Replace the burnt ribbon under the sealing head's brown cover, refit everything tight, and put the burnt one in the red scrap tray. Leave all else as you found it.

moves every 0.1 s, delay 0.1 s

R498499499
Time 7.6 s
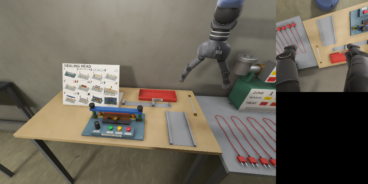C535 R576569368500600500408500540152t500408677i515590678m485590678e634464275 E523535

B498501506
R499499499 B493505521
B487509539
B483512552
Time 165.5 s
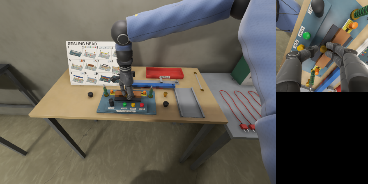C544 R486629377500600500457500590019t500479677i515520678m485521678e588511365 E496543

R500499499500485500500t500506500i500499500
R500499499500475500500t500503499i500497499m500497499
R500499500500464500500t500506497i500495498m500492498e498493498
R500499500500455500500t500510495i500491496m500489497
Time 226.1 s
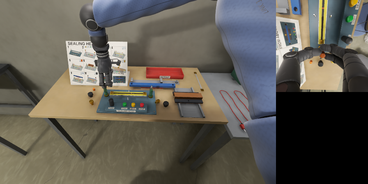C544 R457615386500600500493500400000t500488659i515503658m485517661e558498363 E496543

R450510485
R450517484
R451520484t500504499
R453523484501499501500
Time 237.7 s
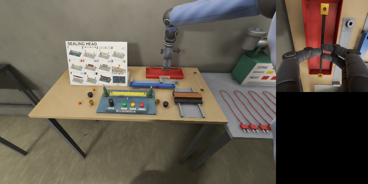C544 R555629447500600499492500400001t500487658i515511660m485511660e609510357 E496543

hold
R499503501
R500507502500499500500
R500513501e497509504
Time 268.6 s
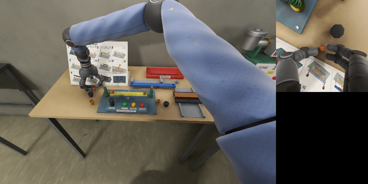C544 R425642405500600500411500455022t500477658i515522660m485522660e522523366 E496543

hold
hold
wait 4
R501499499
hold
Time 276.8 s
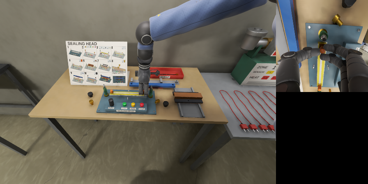C544 R510631385500600500494500400002t500485658i515513660m485504657e604499355 E496543

R500500499
R500500500
hold
R499500500
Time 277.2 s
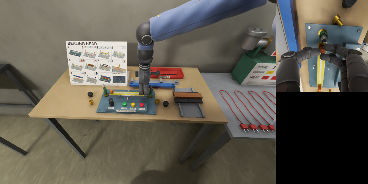C544 R511632385500600500494500400002t500485658i515513660m485504657e604500355 E496543

hold
R498500499
R498499498t500504498i500492496m500501500
Rt500502500i500494497m500502501
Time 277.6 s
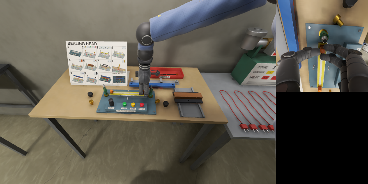C544 R510632385500600500494500400002t500485658i515513660m485504657e604500356 E496543

Rm500503501
R499499499
Ri500495498
R499500499
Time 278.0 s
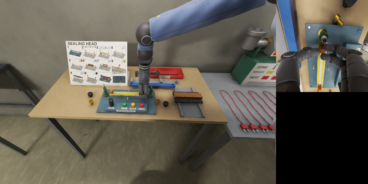C544 R510632385500600500494500400004t500484659i515513660m485507658e604500356 E496543

R499501499
R499501499
Rt500503498
R498500499t500504498i500494497m500499500
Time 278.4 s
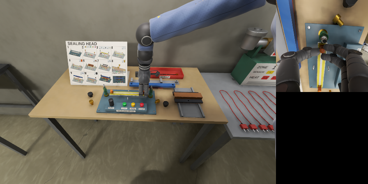C544 R510633385500600500494500400004t500484659i515513660m485507658e604500356 E496543

Rt500505498
R499499499t500505497i500493496m500498499
Rt500506497m500498499
Ri500492496
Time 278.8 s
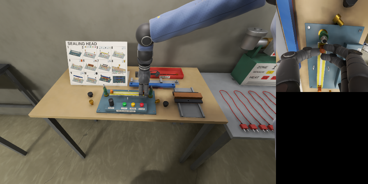C544 R510633385500600500494500400003t500484659i515513660m485506658e604501356 E496543

hold
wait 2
Ri500493497
Rt500502499i500496499
R498498499t500499500i500499500
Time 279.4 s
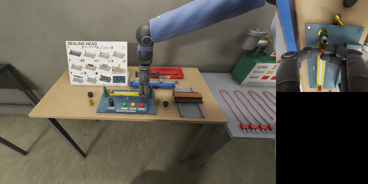C544 R510633385500600500494500400002t500485659i515513660m485505658e604501356 E496543

Rt500498500i500501500m500502500
Rt500497499i500503499m500504500
Rt500497499i500504499m500505500
Rt500496500i500505500m500510501
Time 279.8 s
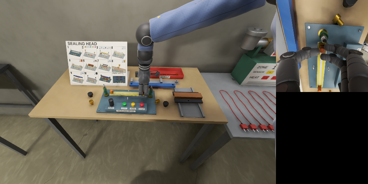C544 R510633385500600500494500400007t500482659i515515660m485507657e604500356 E496543

Rt500499500i500504500m500509502
Ri500501500m500507502
Rm500504501
Ri500499500m500502501
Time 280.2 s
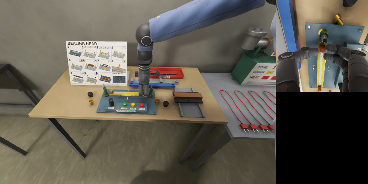C544 R510633385500600500494500400016t500480658i515520660m485516659e604500356 E496543

hold
R499498499
R499496499m500501500
R499493499
R500489497
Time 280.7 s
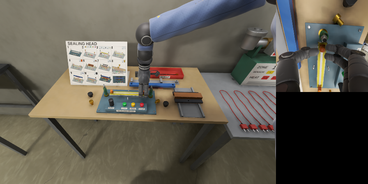C544 R510632385500600500494500400016t500480658i515519660m485518660e604500356 E496543

R500487496
R501489491
R503494485
R503500486
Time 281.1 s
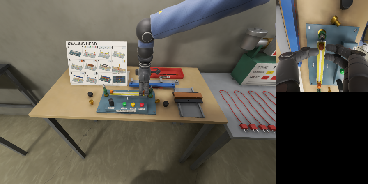C544 R511628384500600500494500400016t500480658i515519660m485519660e606498354 E496543

R501504493
R499506498
R498506499
R499506499
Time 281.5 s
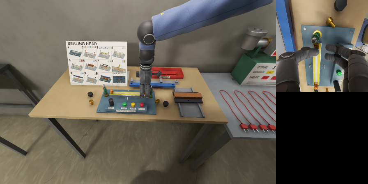C544 R512629380500600500494500400016t500481657i515519660m485519660e607499354 E496543

R499507498t500499503
R499508498t500498504
R499509497t500497505
R499510497t500497506
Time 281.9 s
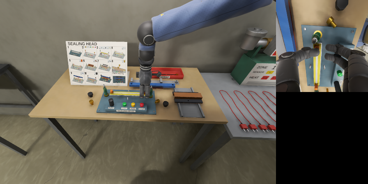C544 R512630381500600501494501400014t500482655i515519660m485519660e607499355 E496543

Rt500496506
Rt500496507
Rt500495508
hold
R499507497t500494509
R499504497t500493509
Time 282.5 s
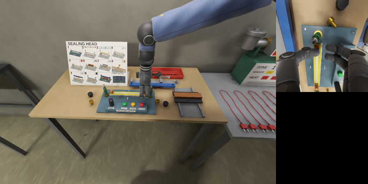C544 R512630381500600502494501400014t500482655i515519660m485519660e607500355 E496543

R499498497t500493509e499498499
R499492498t500492508
R499488499
R499488499
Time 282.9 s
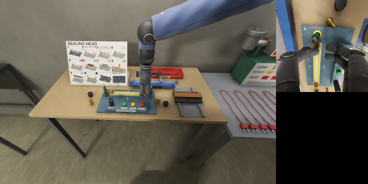C544 R512628380500600501494501400017t500479662i515519660m485519660e607497354 E496543

R499491498t500502496
Rt500505494
hold
hold
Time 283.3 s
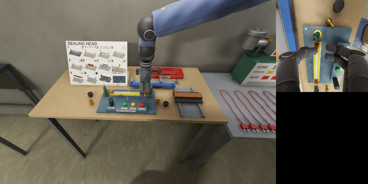C544 R512625380500600500494500400019t500477661i515519660m485519660e607496352 E496543

Rt500501499
Rt500497503i500503504m500503504
Rt500481515i500520515m500520515
Rt500455521i500546521m500546521
Rt500443514i500561513m500562513
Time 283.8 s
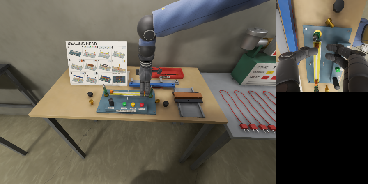C544 R512625380500600500494500400028t500474665i515524666m485524666e607496352 E496543

Rt500453504m500546504
Rt500470496i500525497m500526497
Ri500512497m500512497
Rt500494498
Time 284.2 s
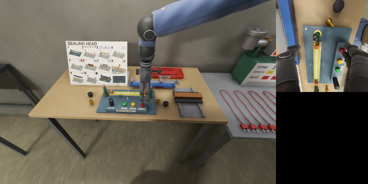C544 R512625380500600500494500400147t500414679i515584679m485584680e607496352 E496543

hold
R500498499t500507500i500495500m500495500
R503494499t500512500i500487500m500488500
R509490499t500511500i500488500m500488500
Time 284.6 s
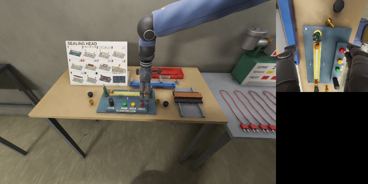C544 R512625380500600500494500400152t500410677i515588678m485589678e608496352 E496543

R522490499t500509500i500489500m500489500
R535493499t500507500i500489500m500489500e531499485
R542497499t500506500i500488500m500489500e536501482
R542499499t500506500i500489500m500489500e536504482
